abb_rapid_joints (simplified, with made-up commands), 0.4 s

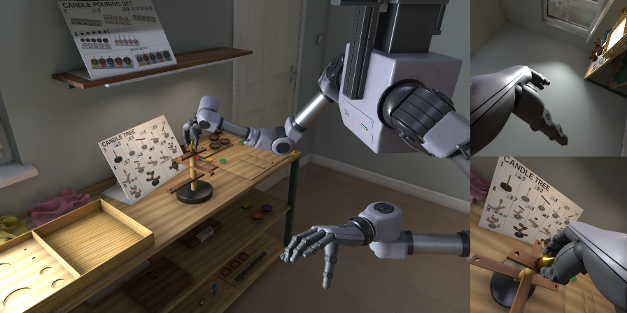R joints 27 14 86 -15 -89 46, 575 -447 247, 0 0 -100, 60 -80 0, 22, tips 12 27 124, 22 63 125, 5 65 125, -11 41 59, -27 38 54. L joints -51 28 135 -74 -40 68, 315 365 310, 59 53 -61, -77 13 -62, 96, tips 15 12 123, 26 -105 124, 5 -106 125, -16 -106 122, -40 -102 103. Torso joints 561. Base. Camera 533 897 851, -10 -89 -44, -99 10 1
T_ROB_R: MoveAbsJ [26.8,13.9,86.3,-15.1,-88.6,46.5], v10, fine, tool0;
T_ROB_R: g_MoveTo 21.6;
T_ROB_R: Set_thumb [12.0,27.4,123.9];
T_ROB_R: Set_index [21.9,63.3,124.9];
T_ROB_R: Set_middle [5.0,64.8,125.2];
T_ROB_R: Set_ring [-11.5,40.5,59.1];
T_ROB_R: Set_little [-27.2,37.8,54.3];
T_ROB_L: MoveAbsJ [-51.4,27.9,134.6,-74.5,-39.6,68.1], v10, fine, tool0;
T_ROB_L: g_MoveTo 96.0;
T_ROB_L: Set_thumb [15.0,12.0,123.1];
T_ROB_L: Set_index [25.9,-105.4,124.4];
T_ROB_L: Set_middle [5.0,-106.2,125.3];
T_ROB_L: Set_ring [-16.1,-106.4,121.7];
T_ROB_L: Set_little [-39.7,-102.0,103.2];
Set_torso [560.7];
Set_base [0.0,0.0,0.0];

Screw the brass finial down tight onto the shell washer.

T_ROB_R: MoveAbsJ [29.0,12.2,82.7,-20.3,-91.4,53.6], v60, fine, tool0;
T_ROB_R: g_MoveTo 6.9;
T_ROB_R: Set_thumb [19.2,58.4,111.9];
T_ROB_R: Set_index [21.0,49.5,120.2];
T_ROB_R: Set_middle [5.0,48.2,118.3];
T_ROB_R: Set_ring [-11.5,41.9,56.3];
T_ROB_R: Set_little [-27.3,39.2,51.7];
T_ROB_L: MoveAbsJ [-51.4,27.8,134.6,-74.5,-39.5,68.1], v10, fine, tool0;
T_ROB_L: Set_thumb [15.0,11.9,123.1];
